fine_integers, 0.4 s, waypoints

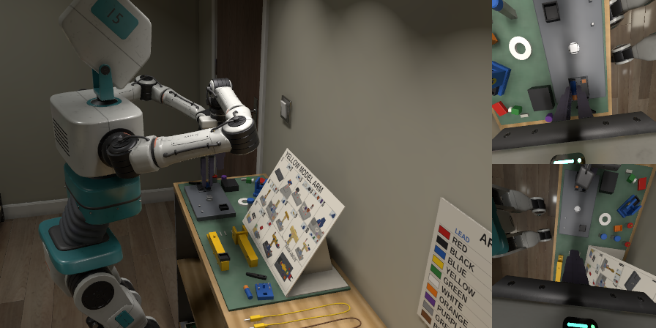R 394 -131 1026, 0 1 -100, 96 -27 0, 0. L 464 90 852, 0 0 -100, -96 26 0, 14. Base. Camera -361 -1463 1706, 50 77 -40, 85 -53 3
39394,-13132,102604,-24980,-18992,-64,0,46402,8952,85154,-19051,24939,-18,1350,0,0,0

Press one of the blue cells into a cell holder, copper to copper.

39421,-13141,102612,-24975,-18987,-55,0,46407,8950,85103,-19050,24950,-9,17,-2,-3,1
